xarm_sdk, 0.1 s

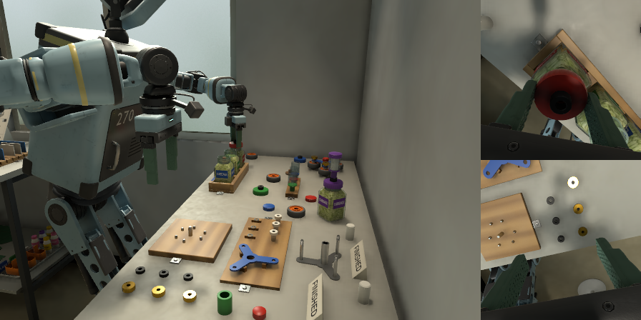R 388 -392 266, -1 1 -100, 0 -100 -1, 80. L 340 397 135, 0 0 -100, 57 -82 0, 56. Base. Camera 706 -1026 494, -23 93 -28, 97 24 0
right.set_servo_cartesian([387.9, -391.8, 265.7, -179.5, 0.4, 0.0])
right.set_gripper_position(618)
left.set_servo_cartesian([339.6, 397.0, 134.6, -179.7, 0.0, 34.9])
left.set_gripper_position(436)
base.move(0.0, 0.0, 0.0)

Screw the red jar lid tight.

right.set_servo_cartesian([387.9, -391.8, 265.8, -179.5, 0.4, 0.0])
left.set_servo_cartesian([339.6, 397.0, 133.7, -179.8, 0.0, 8.3])
left.set_gripper_position(395)
base.move(0.2, 0.1, 0.0)
